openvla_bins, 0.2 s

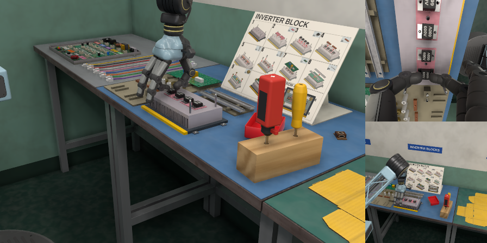R -35 -102 1250, -4 91 40, -84 19 -52, 13, tips 0 -20 158, 30 95 176, 0 17 160, -30 95 176. Base. Camera 457, 0 -92 -40

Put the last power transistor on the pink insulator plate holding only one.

128 128 128 128 128 128 23 128 124 130 128 128 128 128 134 130 128 128 128 128 128 128
